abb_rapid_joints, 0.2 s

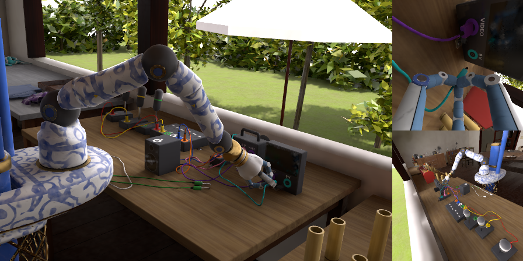R joints 59 57 26 98 7 -19 -10, 601 -393 818, 68 -35 -64, 34 -63 70, 1, tips 0 -9 132, 5 3 130, -8 7 133. Torso joints 514. Base. Camera -416 -1059 1376, 67 68 -31, 72 -69 5
MoveAbsJ [59.1,57.1,26.4,97.9,6.5,-19.4,-9.8], vmax, fine, tool0;
g_MoveTo 1.1;
Set_thumb [0.0,-9.4,132.5];
Set_index [5.3,3.0,129.6];
Set_middle [-7.7,6.5,133.1];
Set_torso [513.8];
Set_base [0.0,0.0,0.0];

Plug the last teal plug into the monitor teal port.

MoveAbsJ [56.2,62.2,25.3,91.1,7.3,-19.2,-9.6], vmax, fine, tool0;
g_MoveTo 0.0;
Set_thumb [0.0,-0.9,126.5];
Set_index [-0.5,-1.0,124.7];
Set_middle [3.1,-1.8,124.0];
Set_base [0.0,0.1,0.0];
